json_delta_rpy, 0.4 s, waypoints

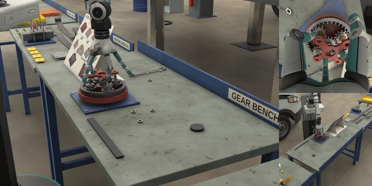R 510 3 120, 0 0 -100, -57 82 0, 84, tips 0 -51 146, 90 -29 145, 30 41 147, -28 40 146, -97 -32 142. Base. Camera 903 -1338 584, -17 91 -37, 98 18 -2

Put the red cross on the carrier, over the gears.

{"arm": {"position": {"x": 2.7, "y": -0.6, "z": -5.6}, "rotation": {"roll": -0.1, "pitch": 0.1, "yaw": 0.7}, "grip": 0.44, "thumb": {"thumb_x": 0.0, "thumb_y": 25.0, "thumb_z": -6.9}, "index": {"index_x": -0.1, "index_y": 0.1, "index_z": 0.1}, "middle": {"middle_x": -9.1, "middle_y": -21.9, "middle_z": -6.0}, "ring": {"ring_x": 8.0, "ring_y": -19.9, "ring_z": -5.9}, "little": {"little_x": -2.5, "little_y": -0.7, "little_z": -1.5}}, "base": {"forward": 0.1, "left": 0.0, "turn_left": 0.0}}
